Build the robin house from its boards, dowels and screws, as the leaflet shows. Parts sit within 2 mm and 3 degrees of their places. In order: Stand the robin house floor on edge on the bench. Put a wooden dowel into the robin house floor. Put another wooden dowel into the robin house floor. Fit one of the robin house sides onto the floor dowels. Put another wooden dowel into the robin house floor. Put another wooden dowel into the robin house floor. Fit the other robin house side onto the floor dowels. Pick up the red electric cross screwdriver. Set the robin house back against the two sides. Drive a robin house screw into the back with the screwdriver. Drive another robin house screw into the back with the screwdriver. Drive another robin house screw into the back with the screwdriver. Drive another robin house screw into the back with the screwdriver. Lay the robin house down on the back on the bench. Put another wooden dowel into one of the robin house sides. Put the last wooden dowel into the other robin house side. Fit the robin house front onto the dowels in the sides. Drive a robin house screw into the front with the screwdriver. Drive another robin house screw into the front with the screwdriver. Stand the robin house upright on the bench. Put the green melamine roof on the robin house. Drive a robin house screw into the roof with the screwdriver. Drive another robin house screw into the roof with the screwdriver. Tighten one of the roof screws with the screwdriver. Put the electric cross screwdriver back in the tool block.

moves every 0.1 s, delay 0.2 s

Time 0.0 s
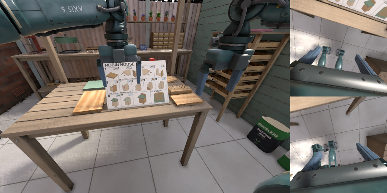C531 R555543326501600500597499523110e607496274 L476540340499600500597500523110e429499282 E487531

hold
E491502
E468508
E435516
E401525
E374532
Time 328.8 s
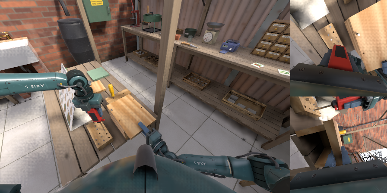C544 R488623325436499576501400500018e593598268 L435610331500600500600500500042e380533284 E500544

L500493500
L500492500
L501491501
L501489501
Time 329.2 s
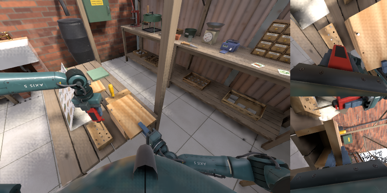C544 R488623325436499576501400500018e593598268 L434609331500600500600500500042e380532283 E500544

L500487500
L500485499
L500485500
L500483501
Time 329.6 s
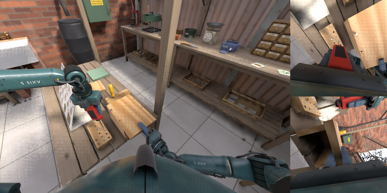C544 R488623325436499576501400500018e593598268 L435605331500600500600500500042e379531282 E500544

L500481501
L503475502501501500500e501488499
L507468504503502500500e501486499
L512461507505503500500e503483500
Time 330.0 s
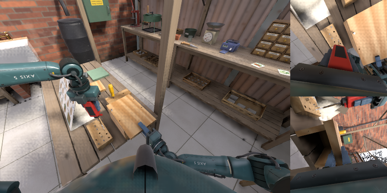C544 R488623325436499576501400500018e593598268 L435598331500600500600500500042e379529282 E500544

L516456509507504499500
L520453511508505500500
L524452514509505500500
L530457516508504500500
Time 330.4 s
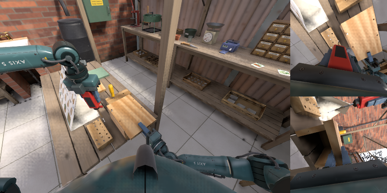C544 R488624325436499576501400500018e592598268 L439583334501600506600499496042e380523282 E500544

L536462519506504500500e527478519
L541469521503504501500e536478524
L545475522e541482525
L547480522e544487525
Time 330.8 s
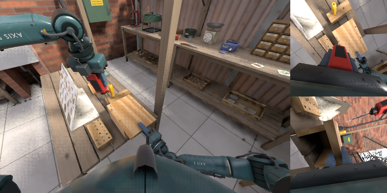C544 R488624325436500577501400500018e593598268 L451565340502599517599500490042e389515287 E500544

L548483522500499499500e546490523
L546493520498498499500
L543504519495496499500
L536518516492495500500
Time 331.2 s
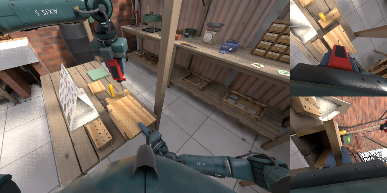C544 R488624325436499576501400500018e592598268 L471556349501598517599501488042e407508298 E500544

L530529512491494501500
L522534508492494501500
L516531506493495500500
L509523503496497500500
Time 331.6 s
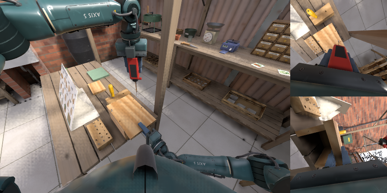C544 R488624325436499576501400500018e592598268 L487563356500600507600500495042e426512306 E500544

L504513501
L501505500500500500500
hold
hold
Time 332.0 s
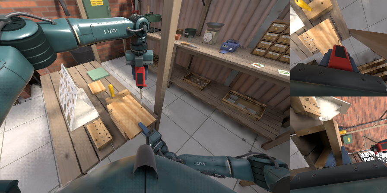C544 R488624325436499576501400500018e592598268 L492573357500600500600500499042e433519309 E500544

hold
hold
L500499498
L500501495
L500503493
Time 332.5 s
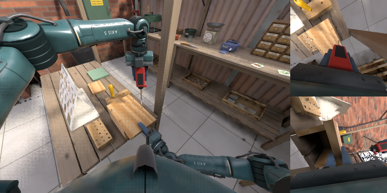C544 R488624325436499576501400500018e592598268 L492573358500600500600500499042e433519309 E500544

L500504492
L500503494
L500502497
hold
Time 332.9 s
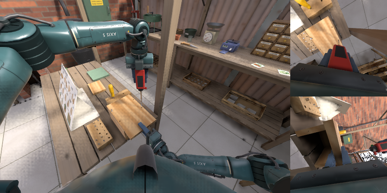C544 R488624325436499576501400500018e592598268 L492575355500600500600500499042e431519309 E500544

hold
hold
L501501499
L501503499
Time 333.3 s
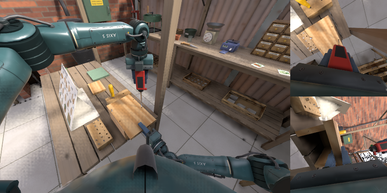C544 R488624325436499576501400500018e592598268 L492576354500600500600500499042e431519309 E500544

L501506499
L500507500
L500509500
L499510500
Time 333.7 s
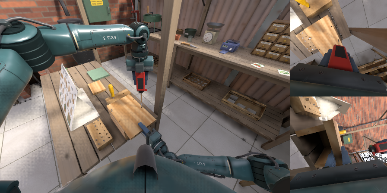C544 R488624325436499576501400500018e592598268 L492578354500600500600500499042e431520309 E500544

L499510499
L498509499
L498507498
L498506498
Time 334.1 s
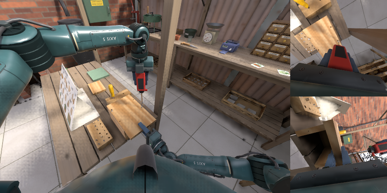C544 R488624325436499576501400500018e592598268 L493578355501600502600499499042e430521310 E500544

L500501500
hold
hold
hold
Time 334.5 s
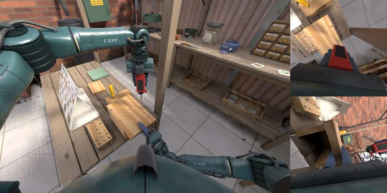C544 R488624325436499576501400500018e592598268 L492579354500600500600500499042e431521310 E500544

hold
hold
L500500499
L500501499
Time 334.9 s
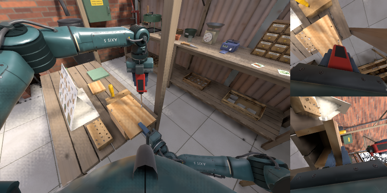C544 R488624325436499576501400500018e592598268 L492579354500600500600500499042e431521310 E500544

L500502500
L500502500
hold
hold
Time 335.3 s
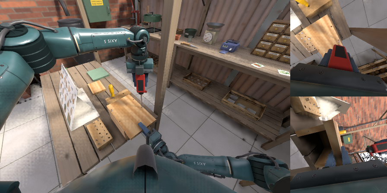C544 R488624325436499576501400500018e592598268 L492580354500600500600500499042e431521310 E500544

hold
L500499500
L500500500
L500501500
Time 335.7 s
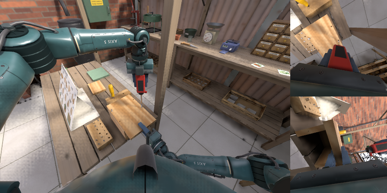C544 R488624325436499576501400500018e592598268 L492581354500600500600500499042e431522310 E500544

L500502500
L500502499
L500502499
L500501500
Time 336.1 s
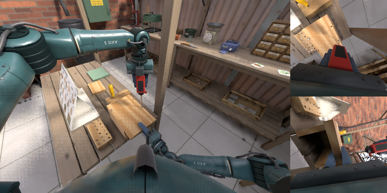C544 R488624325436499576501400500018e592598268 L492581354500600500600500499042e431522310 E500544

hold
hold
hold
L500500499
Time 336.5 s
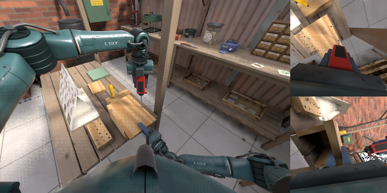C544 R488624325436499576501400500018e592598268 L492582354500600500600500499042e431522310 E500544

L500501499
hold
L500502500
hold
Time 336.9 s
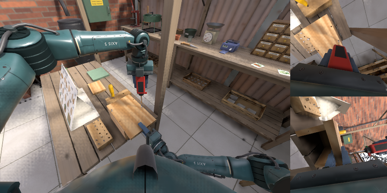C544 R488624325436499577501400500018e592598268 L492582354500600500600500499042e431522310 E500544

hold
hold
hold
L500505500
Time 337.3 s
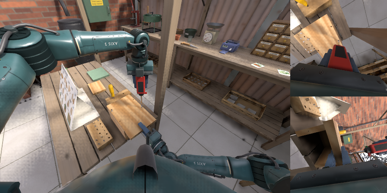C544 R488624325436499577501400500018e592598268 L492582354500600500600500499042e431523310 E500544

L500512500
L500516499
L499517499
hold
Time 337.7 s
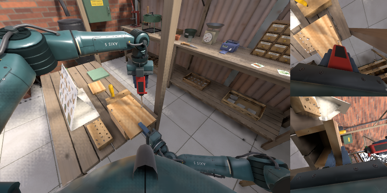C544 R488624325436500577501400500018e592598268 L492583355501600501600499500042e431523311 E500544

L498518500
R500501501
hold
hold
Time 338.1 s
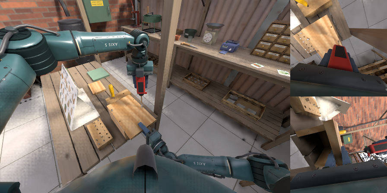C544 R488624325436500577501400500018e592598268 L492583355500600501600500500042e431523311 E500544

hold
hold
hold
L501517499
